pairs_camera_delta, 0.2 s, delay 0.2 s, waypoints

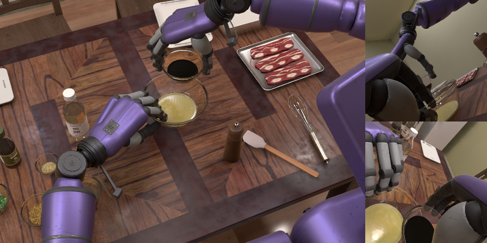R 1 -181 1567, 1 57 82, -99 -13 10, 126, tips 27 7 218, 37 158 219, 7 160 219, -22 155 213, -46 152 192. L -80 -2 1524, 47 -6 88, -43 86 28, 2, tips 27 -66 217, 37 -96 220, 7 -92 219, -22 -104 213, -48 -92 191. Camera 1306, 0 -60 -80

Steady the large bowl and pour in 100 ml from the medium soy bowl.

R: position x=-1 y=-1 z=-1 rotation rx=+10.6 ry=+1.0 rz=-0.9 grip=-15 thumb thumb_x=+0 thumb_y=+17 thumb_z=+1 index index_x=+0 index_y=-10 index_z=+0 middle middle_x=+0 middle_y=-7 middle_z=-1 ring ring_x=+0 ring_y=+0 ring_z=+0 little little_x=-1 little_y=+6 little_z=-2 | L: position x=-1 y=+1 z=+0 rotation rx=+0.2 ry=+0.4 rz=+0.0 grip=-2 thumb thumb_x=+0 thumb_y=-7 thumb_z=-2 index index_x=-1 index_y=+7 index_z=-2 middle middle_x=+0 middle_y=+3 middle_z=-1 ring ring_x=+0 ring_y=+1 ring_z=-1 little little_x=+0 little_y=+0 little_z=+0
